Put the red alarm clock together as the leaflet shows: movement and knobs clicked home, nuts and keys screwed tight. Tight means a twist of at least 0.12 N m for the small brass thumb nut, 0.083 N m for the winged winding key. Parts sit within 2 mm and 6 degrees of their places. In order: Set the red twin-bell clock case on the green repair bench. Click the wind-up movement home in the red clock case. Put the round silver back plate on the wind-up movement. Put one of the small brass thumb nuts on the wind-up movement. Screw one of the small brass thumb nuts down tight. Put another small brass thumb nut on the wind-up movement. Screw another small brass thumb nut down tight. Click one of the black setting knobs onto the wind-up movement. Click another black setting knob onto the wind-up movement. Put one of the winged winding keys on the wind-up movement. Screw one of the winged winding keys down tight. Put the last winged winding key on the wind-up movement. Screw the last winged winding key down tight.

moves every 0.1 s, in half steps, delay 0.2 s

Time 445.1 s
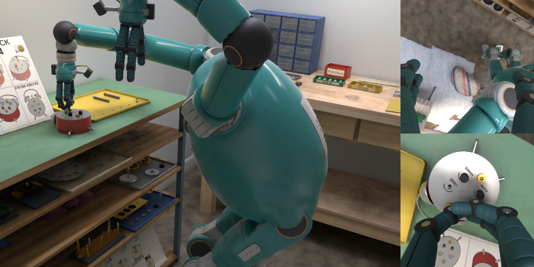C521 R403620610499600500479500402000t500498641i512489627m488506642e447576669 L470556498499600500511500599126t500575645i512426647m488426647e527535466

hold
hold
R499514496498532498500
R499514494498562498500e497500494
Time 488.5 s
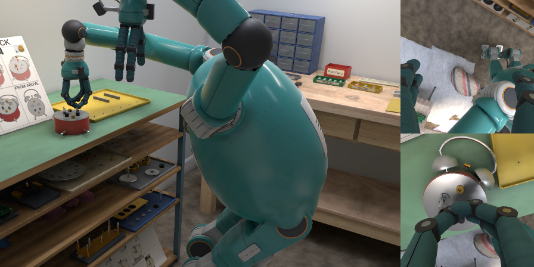C521 R409619614500600499581500559000t500497642i512489627m488505642e450576675 L470556498499600500511500599126t500575645i512426647m488426647e527535466

R508510503500612498500e503500506
R508510501500612498500
R508510501500612498500
R506510499500612498500
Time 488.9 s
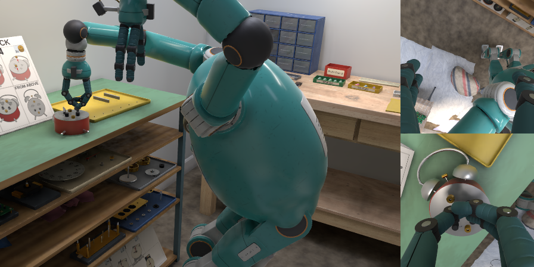C521 R410619615499600499598500482000t500498642i512489627m488505642e450574676 L469556498499600500511500599126t500575645i512426647m488426647e527535466

R506510497500610498500e502496502
R506508497500610498500e502490500
R505508495500612498500
R505510495500612500500
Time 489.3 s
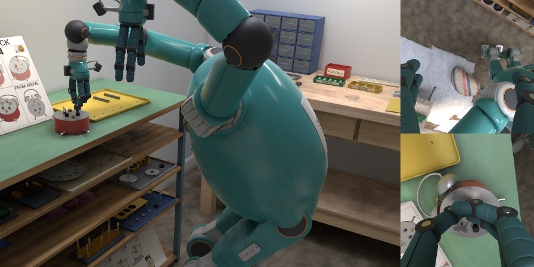C521 R411619614500600500554500416000t500498642i512489627m488505642e451573677 L470556498499600500511500599126t500575645i512426647m488426647e527535466

R503508492500612500500
R501508492498612498500e498492498
R499508492498612498500
R499508494498612500500
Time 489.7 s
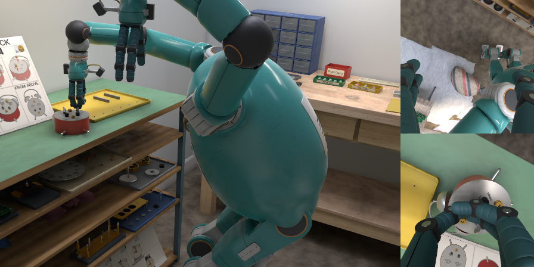C521 R412619613500600500466500406000t500498642i512489627m488505642e451571676 L470556498499600500511500599126t500575645i512426647m488426647e527535465

R497508494500612500500
R497508494500612500500e501492496
R495508495498612500500e501488496
R494508497498612500500
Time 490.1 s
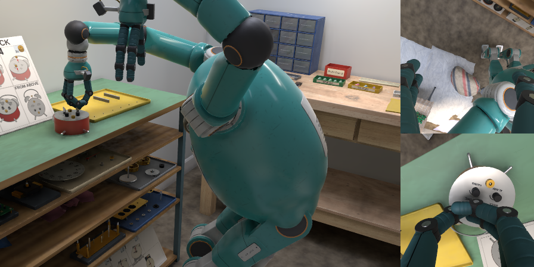C521 R411619612500600501412500452000t500498642i512489627m488505642e450570675 L470556498499600500511500599126t500575645i512426647m488426647e527535466

R494508497498612500500
R492508499498612500500
R492508499498612500500e502494500
R494508501500612500500e502488498
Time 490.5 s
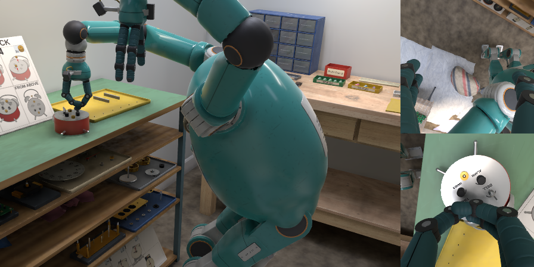C521 R410619612500600500405500532000t500498642i512489627m488505642e451568674 L470556498499600500511500599126t500575645i512426647m488426647e527535466

R494508503500612500500
R496508503500612500500
R495508505498612500500
R497504506498610500500e505488505
